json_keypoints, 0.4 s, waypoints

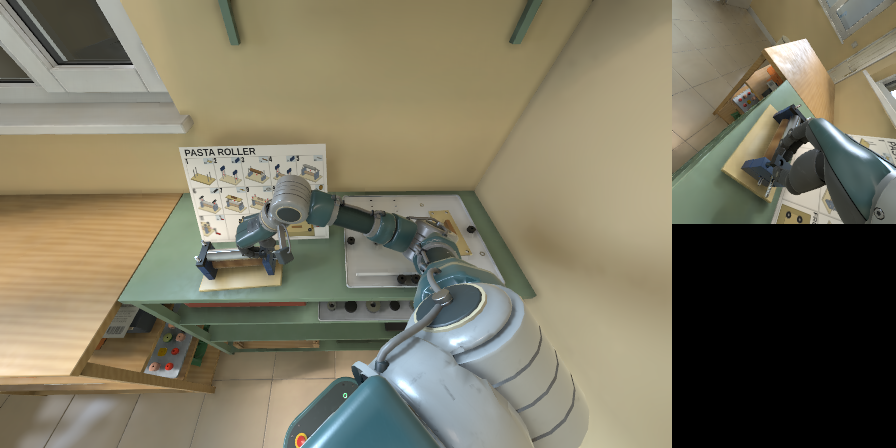R 478 -103 128, 16 -10 -98, 53 85 0, 13, tips 15 33 124, 24 62 125, 7 61 125, -10 43 56, -22 42 51. Base. Head -39 50. Camera 113 -52 618, 50 -40 -77, -63 -78 0
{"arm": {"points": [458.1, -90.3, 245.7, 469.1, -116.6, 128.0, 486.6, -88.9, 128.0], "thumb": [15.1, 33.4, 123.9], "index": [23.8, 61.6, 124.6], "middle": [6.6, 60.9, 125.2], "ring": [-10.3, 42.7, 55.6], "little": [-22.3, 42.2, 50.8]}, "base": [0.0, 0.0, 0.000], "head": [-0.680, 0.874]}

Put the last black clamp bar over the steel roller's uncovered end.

{"arm": {"points": [458.4, -89.7, 244.2, 472.1, -111.1, 126.4, 483.1, -93.9, 126.4], "thumb": [16.8, 50.0, 118.2], "index": [22.6, 54.5, 122.7], "middle": [5.8, 50.1, 120.5], "ring": [-9.6, 41.3, 56.6], "little": [-21.9, 42.3, 51.0]}, "base": [-0.3, -0.4, 0.000]}
